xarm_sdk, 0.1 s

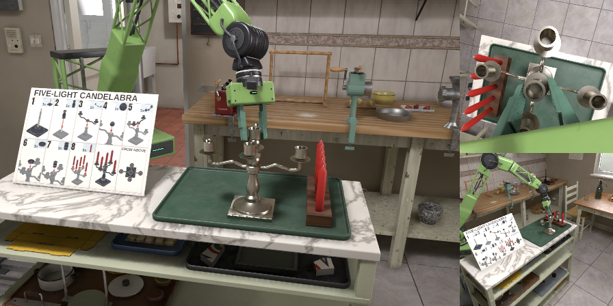R 902 -4 202, 32 -14 -94, -40 -92 1, 41. Base. Camera 1585 -669 511, -71 61 -34, 65 76 1
arm.set_servo_cartesian([901.7, -4.1, 201.8, 179.7, -20.5, -23.4])
arm.set_gripper_position(335)
base.move(0.0, 0.0, 0.0)

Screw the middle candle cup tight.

arm.set_servo_cartesian([902.2, -3.8, 200.9, 179.9, -12.2, -22.0])
base.move(-0.1, 0.0, 0.0)
